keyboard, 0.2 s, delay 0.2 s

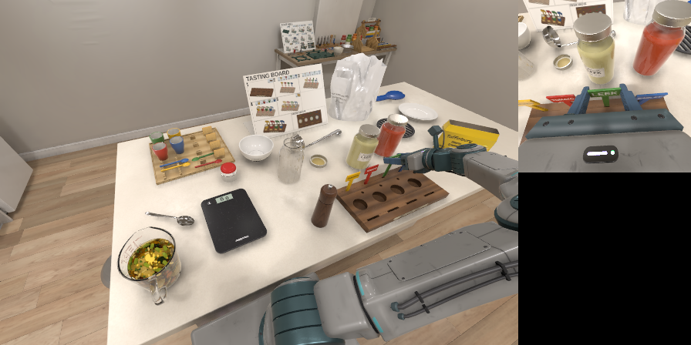R 489 520 613, -32 60 73, 92 0 39, 55. Base. Head -24 44. Camera 642, 0 69 72, 100 0 0

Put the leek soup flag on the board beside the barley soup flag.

> f3 w1 x10
